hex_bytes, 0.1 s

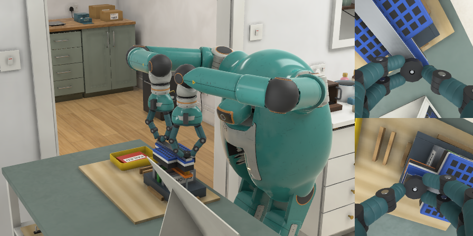R -56 623 1646, 0 100 0, 82 0 -57, 17, tips 0 -18 145, 12 18 146, -12 15 146. L 27 624 1511, 1 100 0, 99 -1 -12, 17, tips 0 17 145, 12 -18 146, -12 -16 145. Base. Camera 797, 0 32 95, 100 0 0

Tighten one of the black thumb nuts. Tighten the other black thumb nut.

80580580C7FC815A46FA58008008008008008008008008007FB80080B8007F4A45FB580083481A8007D980D8007D980D800800800
